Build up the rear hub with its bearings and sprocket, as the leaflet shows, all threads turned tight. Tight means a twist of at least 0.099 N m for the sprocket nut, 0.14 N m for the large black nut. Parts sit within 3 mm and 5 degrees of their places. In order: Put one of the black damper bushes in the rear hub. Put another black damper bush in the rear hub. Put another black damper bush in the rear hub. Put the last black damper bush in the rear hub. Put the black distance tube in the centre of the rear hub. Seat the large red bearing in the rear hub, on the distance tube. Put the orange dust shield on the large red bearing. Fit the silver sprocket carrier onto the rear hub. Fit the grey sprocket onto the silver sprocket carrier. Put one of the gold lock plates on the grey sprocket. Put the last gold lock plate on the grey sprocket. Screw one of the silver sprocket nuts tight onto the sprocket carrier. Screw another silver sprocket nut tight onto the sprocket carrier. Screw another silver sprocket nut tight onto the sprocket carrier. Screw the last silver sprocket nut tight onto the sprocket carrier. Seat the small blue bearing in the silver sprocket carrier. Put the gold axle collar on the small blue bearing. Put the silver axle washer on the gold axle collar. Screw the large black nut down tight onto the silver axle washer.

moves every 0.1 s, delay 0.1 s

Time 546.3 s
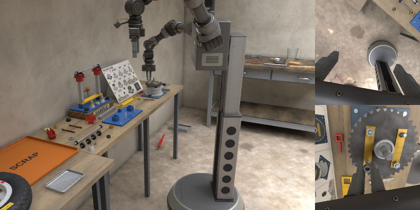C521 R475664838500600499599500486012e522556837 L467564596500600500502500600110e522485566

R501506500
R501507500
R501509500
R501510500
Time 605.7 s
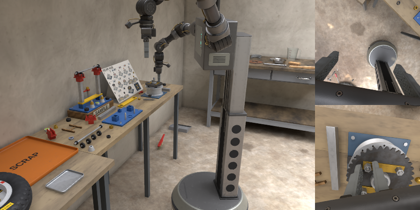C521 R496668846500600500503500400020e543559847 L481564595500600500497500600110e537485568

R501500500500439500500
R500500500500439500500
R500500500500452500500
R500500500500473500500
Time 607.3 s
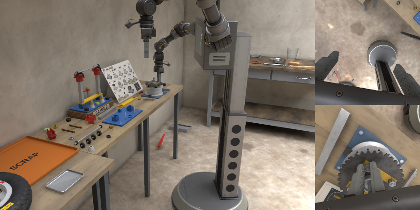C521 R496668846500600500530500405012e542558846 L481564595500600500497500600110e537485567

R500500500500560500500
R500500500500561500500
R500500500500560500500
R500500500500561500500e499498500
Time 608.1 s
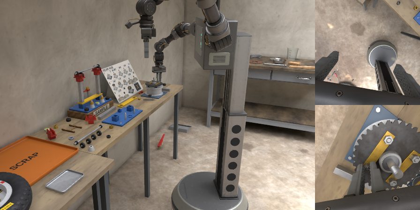C521 R496668846500600500403500474012e543559847 L481565595500600500497500600110e537485567

R500500501500560500500
R500500501500561500500
R500500501500560500500
R501500501500560500500
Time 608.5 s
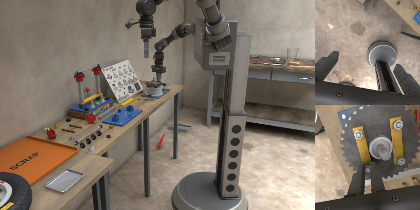C521 R496668846499600500415500552012e544561847 L481565595500600500497500600110e537485567

R501500501500560500500
R501500501500561499500
R501500500500561499500e500500500
R501500500500561500500
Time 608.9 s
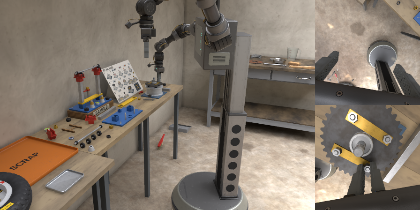C521 R496668846500600500477500597012e545562847 L480565595500600500497500600110e537485567

R501500500500561500500
R501500500500561500500
R501500500500561500500
R501500500500561500500
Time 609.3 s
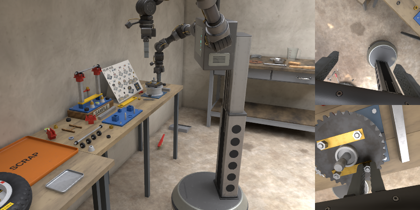C521 R496668846499600501555500583012e545562847 L480564595500600500497500600110e537486568

R501500500500548500500
R501500499500527500500
hold
hold
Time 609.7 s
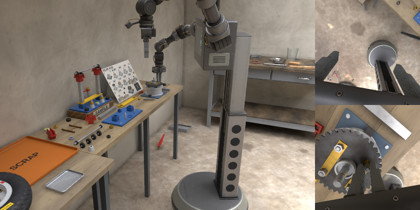C521 R496668846500600501590500543012e546563847 L480564595500600500497500600110e537486568

hold
R501500499499499500510
R501500499499499500508
hold
hold
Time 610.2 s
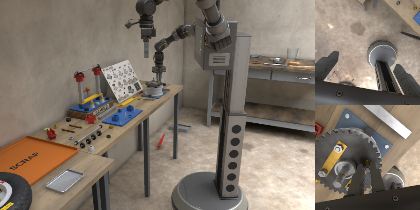C521 R496669846500600500590500543019e546563847 L480565595500600500497500600110e537486568

hold
hold
R499500500500489500500e496497499
R499500500500468500500
R500500500500451500500
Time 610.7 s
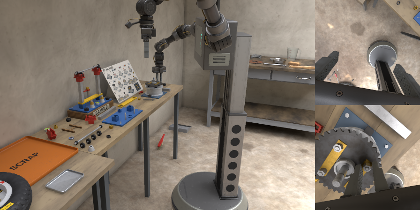C521 R496669846500600500589500546020e546563847 L481564595500600500497500600110e537485567

R501500500500444500500
R500499500500444500500
R500499500500443500500
R500500499500443500500
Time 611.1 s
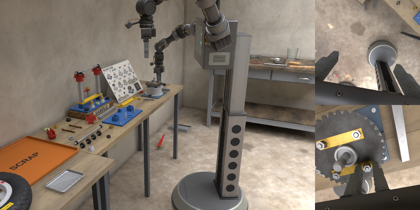C521 R496669846500600500538500592020e545562847 L481565595500600500497500600110e537485567

R500500499500443500500
R500500500500443501500
R500500500500443501500e497496500
R501500500500443500500
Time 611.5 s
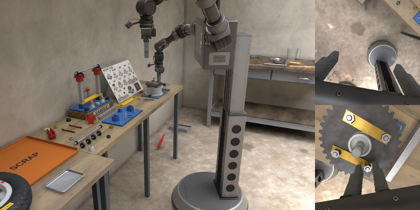C521 R496669846500600500464500593020e545562847 L480564595500600500497500600110e537485567

R500499500500443500500
R501500500500443500500
R500500500500443500500
R500500500500443501500
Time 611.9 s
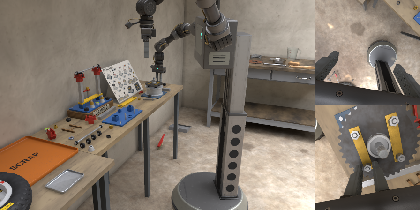C521 R496669846500600499410500543020e544560847 L481565595500600500497500600110e537485567

R500500500500443501500
R501500500500444500500
R500500500500443500500
R500499500500443500500
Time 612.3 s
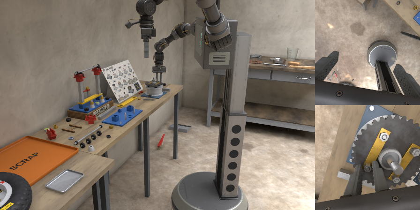C521 R496669846500600499405500469020e544560847 L481564595500600500497500600110e537485567

R500499500500443501500e497496501
R500500500500443501500
R500500500500443500500
R501499500500454500500
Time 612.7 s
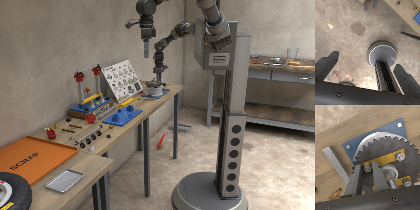C521 R496669846500600500453500412020e543559847 L481565595500600500497500600110e537486567

R500500500500474500500
hold
hold
R500500500500501500480
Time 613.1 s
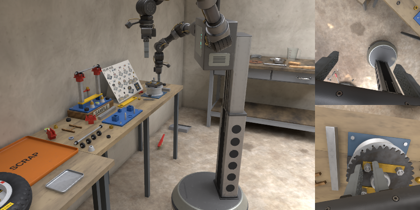C521 R496669846500600500493500400020e543559847 L481564595500600500497500600110e537486568

hold
R500500500500500500500
hold
R500500500500512500500
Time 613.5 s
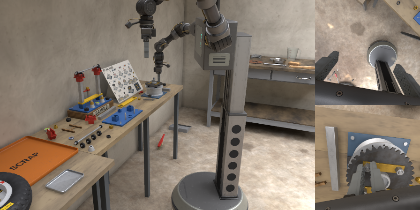C521 R496669846500600500492500400012e543559847 L481564595500600500497500600110e537486568

R500500500500533500500
R500500500500551500500
R500500500500559500500
R500500500500559500500
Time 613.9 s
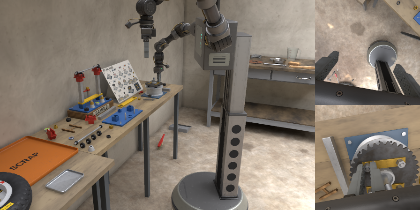C521 R496669846500600500457500410012e543560847 L481564595500600500497500600110e537486568

R500500500500559500500e500499500
R500500500500559500500
R500500500500560500500
R500500500500560499500
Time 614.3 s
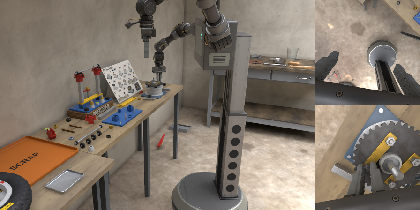C521 R496669846500600500406500467012e544560847 L481564595500600500497500600110e537485567

R500500500500560499500
R500500500500559500500
R500500500500560500500
R500499500500560500500
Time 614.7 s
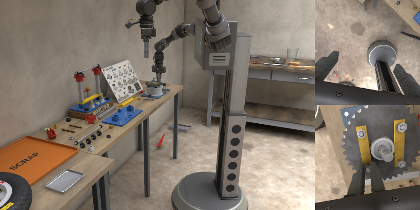C521 R496669846500600500410500544012e544561847 L481564595500600500497500600110e537485567

R501500500500560500500
R501500500500560500500e500499500
R501500500500560500500
R500500500500549500500
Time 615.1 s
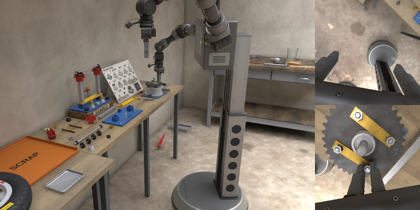C521 R496669846499600500468500595012e545562847 L480564595500600500497500600110e537485567

R500500500500528499500
R500500501500510500500
hold
hold
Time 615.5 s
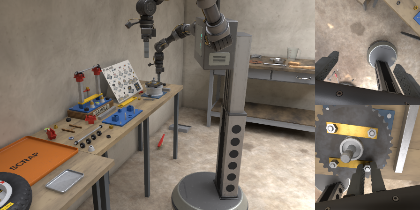C521 R496669846500600500511500599013e545562847 L481565595500600500497500600110e537485567

R500500501500501500510
R500500501500501500507
hold
hold
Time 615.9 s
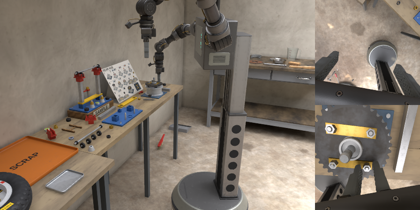C521 R496669846500600500512500599022e545562847 L481565595500600500497500600110e537485567

R500497499
R500485498
R499474495
R495474479
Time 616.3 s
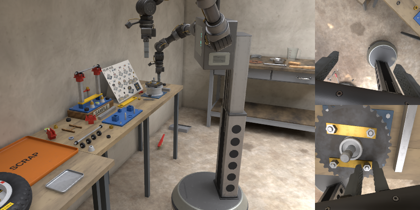C521 R496667846500600500512500599020e546561847 L480565595500600500497500600110e537485567

R491484461500500500523
R487496446
R486503441
R486507440e467510487
